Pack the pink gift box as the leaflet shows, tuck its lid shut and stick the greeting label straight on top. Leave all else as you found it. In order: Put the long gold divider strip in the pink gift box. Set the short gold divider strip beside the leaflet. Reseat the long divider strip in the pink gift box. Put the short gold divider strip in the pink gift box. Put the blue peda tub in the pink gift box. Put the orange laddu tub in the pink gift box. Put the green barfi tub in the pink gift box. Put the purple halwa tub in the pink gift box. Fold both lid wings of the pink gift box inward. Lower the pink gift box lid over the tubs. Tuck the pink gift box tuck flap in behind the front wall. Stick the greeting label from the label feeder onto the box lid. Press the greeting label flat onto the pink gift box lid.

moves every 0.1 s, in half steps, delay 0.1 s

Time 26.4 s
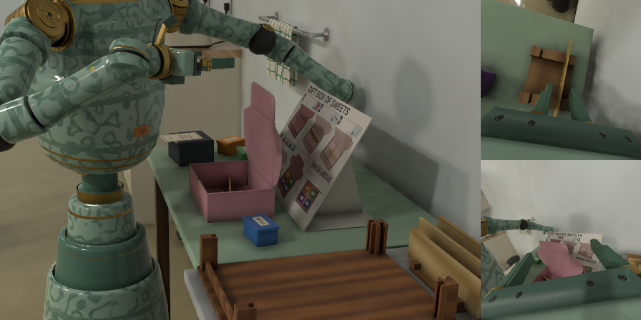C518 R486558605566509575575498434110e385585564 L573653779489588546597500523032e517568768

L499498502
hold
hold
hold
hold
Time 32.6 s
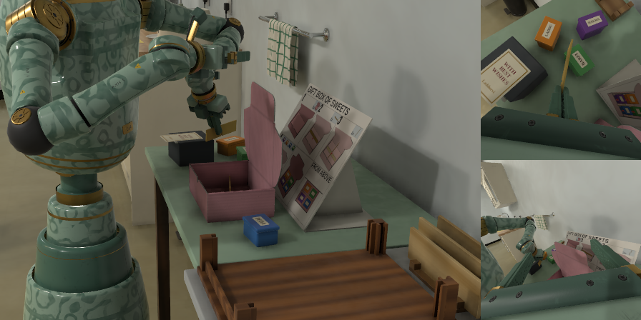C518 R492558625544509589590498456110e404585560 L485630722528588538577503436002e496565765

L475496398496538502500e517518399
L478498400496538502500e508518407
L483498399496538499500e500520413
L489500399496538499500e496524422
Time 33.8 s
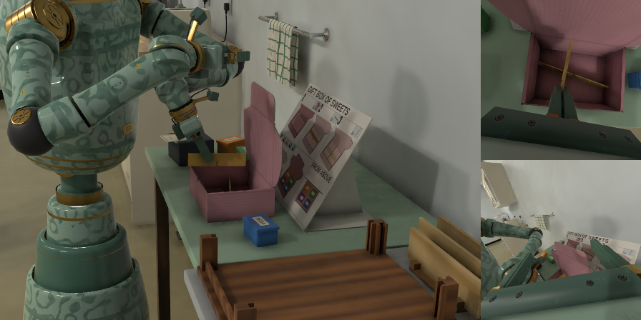C518 R492558625544509589590498456110e405585560 L485633663546589503506501400002e492582726

L514508483498512499500
hold
L502500501
hold
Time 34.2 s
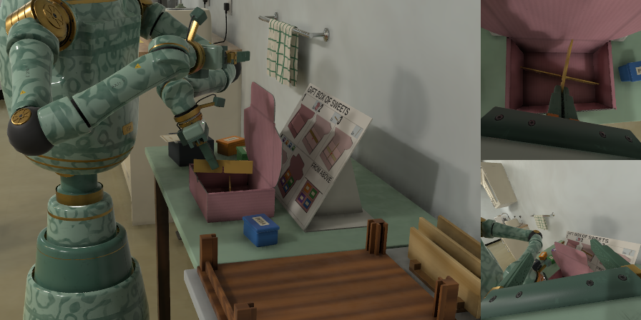C518 R492558625544509589590498456110e405585560 L487634659547588500499500400002e491583727

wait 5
L499500502
hold
hold
L499498502
hold
L502500501
L514502498
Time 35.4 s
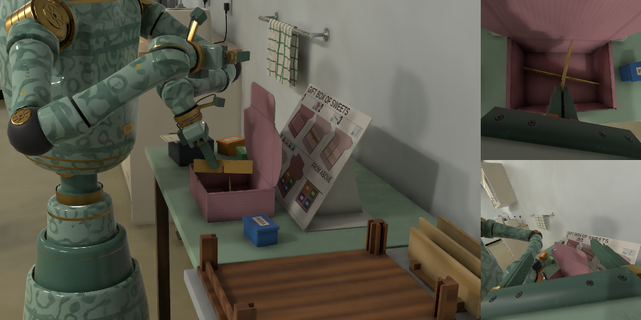C518 R492558625544509589590498456110e405585560 L487634660547588500499500400002e491583727

L525508494
L523522493498498499500
L512534494
L503538497
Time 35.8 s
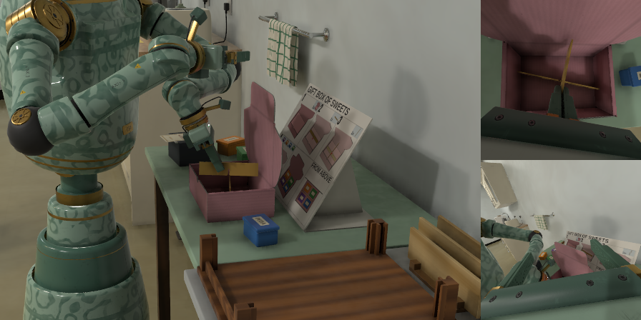C518 R492558625544509589590498456110e405585560 L491637659547588500500500400002e490585727

L498536496
L498524499
hold
hold
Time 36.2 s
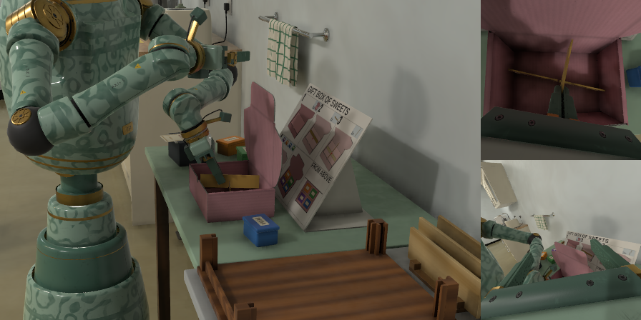C518 R492558625544509589590498456110e405585560 L491643658547588500500500400002e488587727

hold
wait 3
L499502504
L501508508
L501514508
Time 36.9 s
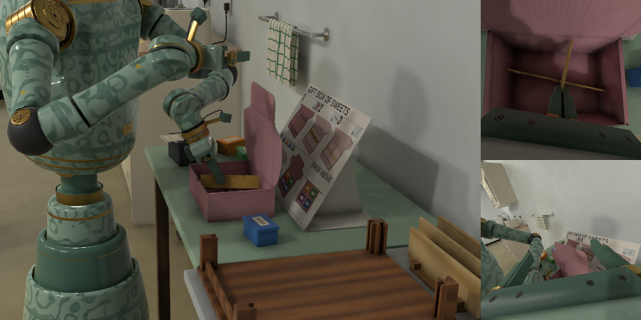C518 R492558625544509589590498456110e405585560 L491644659547588500500500400002e488588728

L500516503
L500516500
L498516499
L499512502
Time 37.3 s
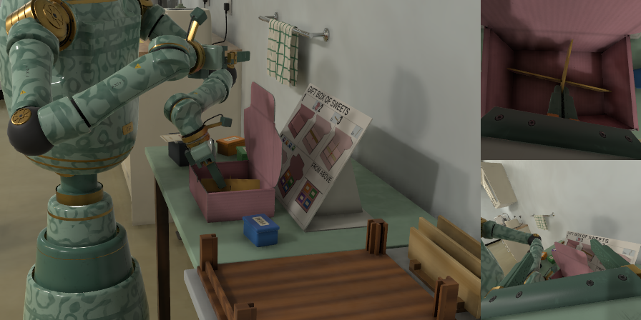C518 R492558625544509589590498456110e405585560 L492647659547588500500500400002e487589729

L499510502
L499510502
L500508500
hold
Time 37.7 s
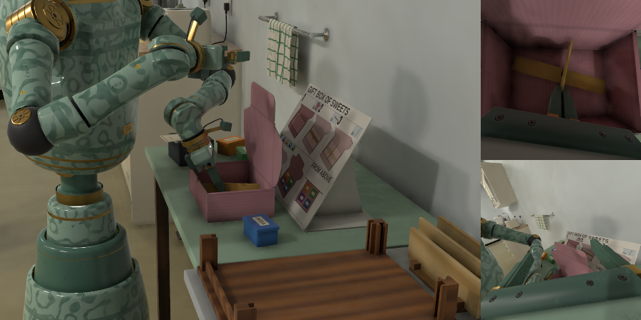C518 R492558625544509589590498456110e405585560 L492650659547588500500500400002e487590729

hold
hold
L497506500
L497512500
L500514500
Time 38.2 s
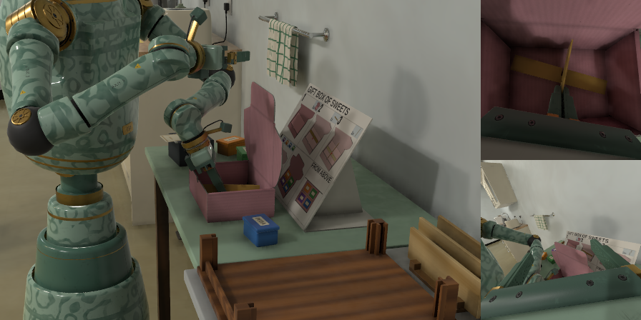C518 R492558625544509589590498456110e405585560 L491651659547588500500500400002e486591728

L502512501
L500508500500494500500
L498504499502488501500
L498504499500484503500
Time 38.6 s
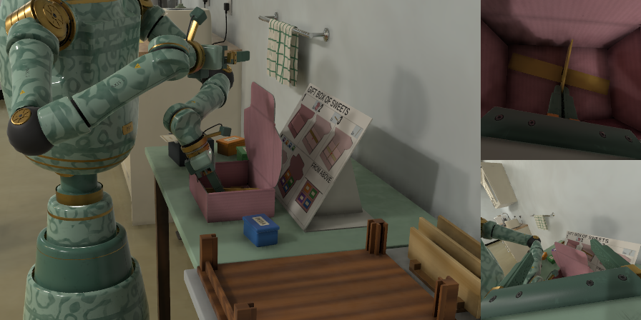C518 R492558625544509589590498456110e404585560 L492653659548588501503500400002e485591727

L498506499500482503500
L498506499500484503500
L500506500500486503500
L499506502
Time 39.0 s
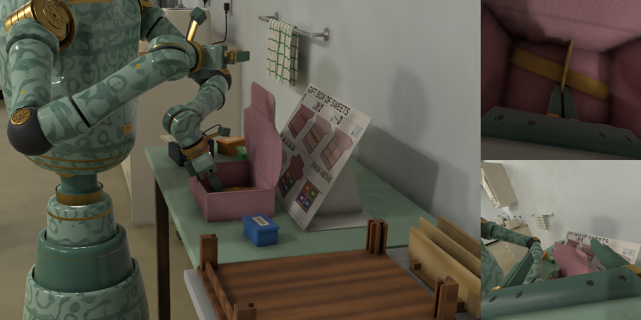C518 R492558625544509589590498456110e405585560 L492653658548588507514500401002e484592724

hold
hold
hold
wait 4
L499506502500498503516
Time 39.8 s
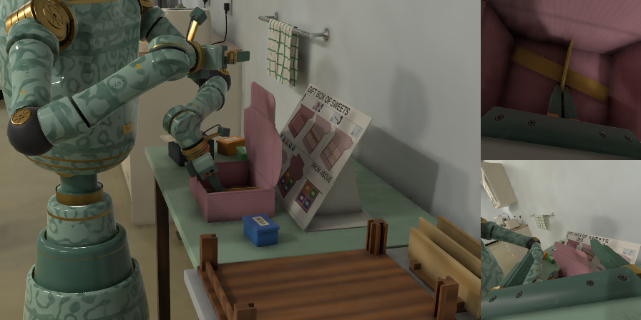C518 R492558625544509589590498456110e405585560 L492653658548588507516499401002e484592724

hold
L500502500
hold
hold
hold
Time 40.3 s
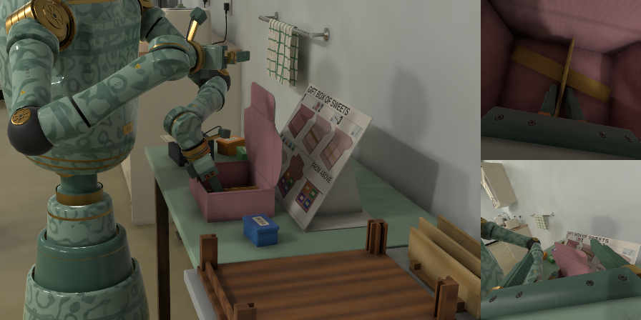C518 R492558625544509589590498456110e405585560 L492654658546588508517500401018e483593724

hold
hold
L500500500500500500482
hold
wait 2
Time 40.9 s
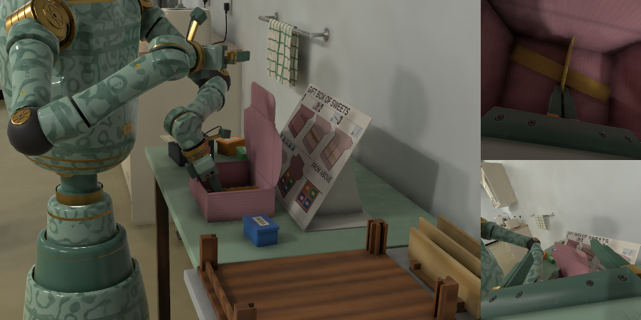C518 R492558625544509589590498456110e405585560 L492654658546588508517500401002e483593724

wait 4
L497476500
L496454499
L496438499
L494434501e511482499
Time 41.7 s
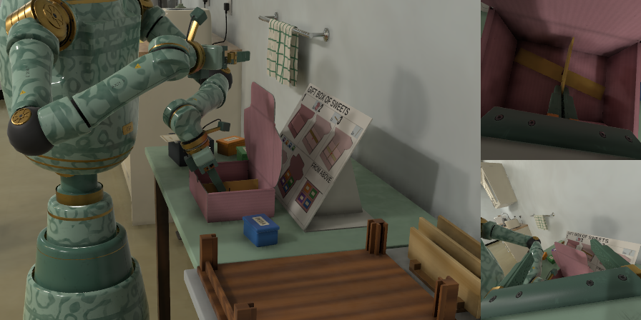C518 R492558625544509589590498456110e405585560 L491646658546588507517499401002e485590724

L493432502
L488430506502498501500
L476422514502494501500e537432483
L463418527503488500500e548400479
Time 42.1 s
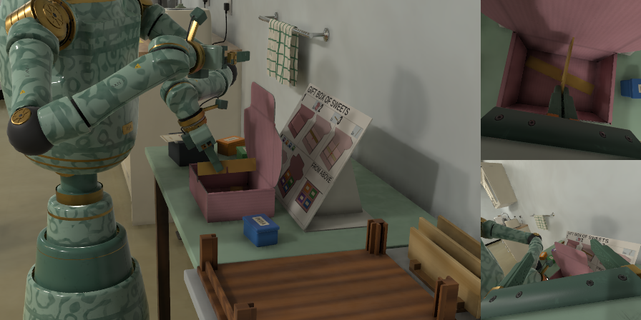C518 R492558625544509589590498456110e404585560 L488631659546588508518499402002e490582723

L459438554502484501500e542406498
L460464578502482504500e534432525
L466496596499482507500e523468554
L472518606500484510500e514498575
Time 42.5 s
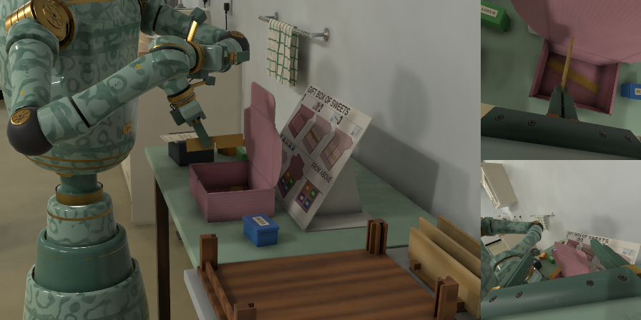C518 R492558625544509589590498456110e404585560 L480623674544589511529498404002e497568728

L477534605500486513500e503522595
L483542604500488513500e490536608
L497546603501490511500e478544621
L512550600502492510500
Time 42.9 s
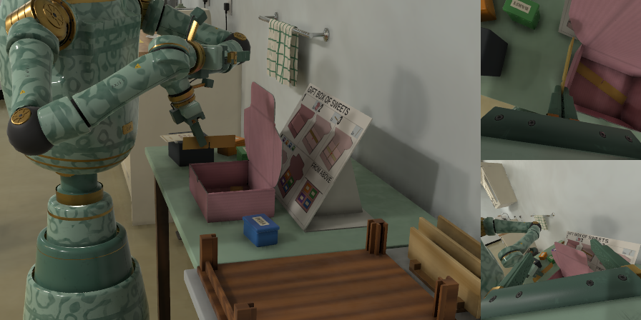C518 R492558625544509589590498456110e404585560 L478631695535593514536501407002e496575750

L538550587503494503500
L558550575501498496500
L568548562500500490500e453520588
L566542553500500487500e459516567
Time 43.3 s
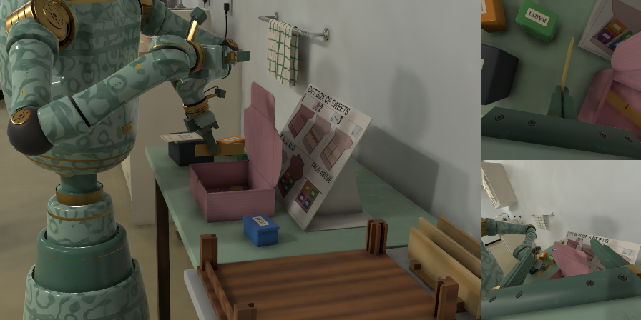C518 R492558625544509589590498456110e404585560 L486640710534593517539502408002e489579768

L548538536500500487500e473510540
L529534521e484508520
L514534508e489510504
L506532502
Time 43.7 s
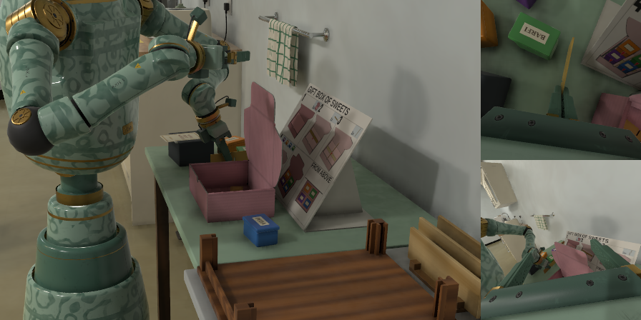C518 R492558625544509589590498456110e405585560 L495649717540590517539500408002e482582778

L500526500
L498520499
L498516499
L498512499
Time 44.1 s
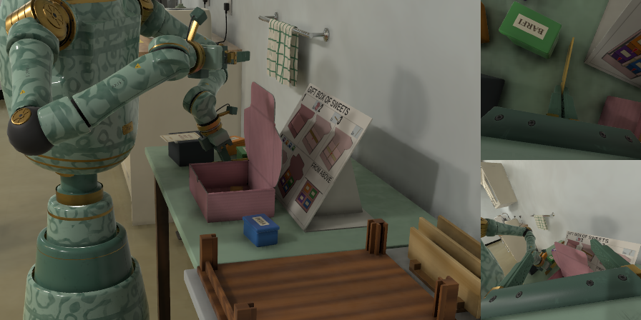C518 R492558625544509589590498456110e404585560 L496654717540590517539500408002e481584777

L498506499
L499502502
hold
hold
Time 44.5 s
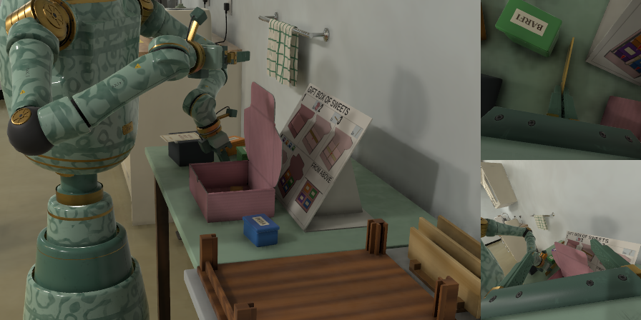C518 R492558625544509589590498456110e404585560 L496655717540590517539500408002e481585777

hold
L500502500
L500504500
hold
L498500499500500500528
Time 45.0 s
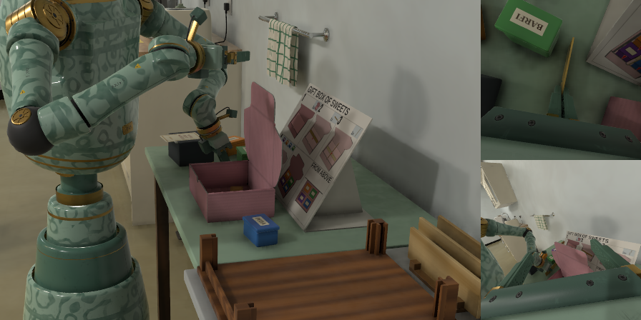C518 R492558625544509589590498456110e404585560 L496656717540590517539500408002e481585777

hold
hold
hold
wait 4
R500512503492498504460 L500484500
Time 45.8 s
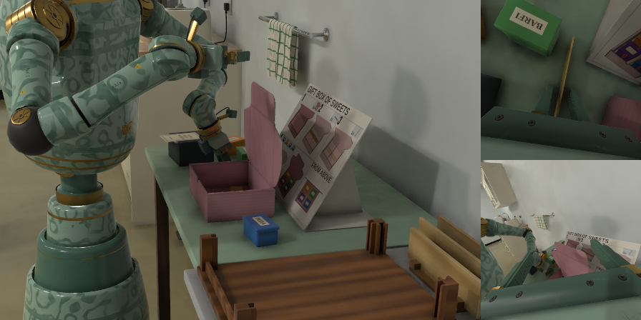C518 R492558625544509589590498456110e404585560 L495656716540590517539500408030e481585777

R501526506484496507460 L500468500
R501542508475494508460 L500456500
R501554511468492511477 L500452500
R502564514466492514500 L500458500
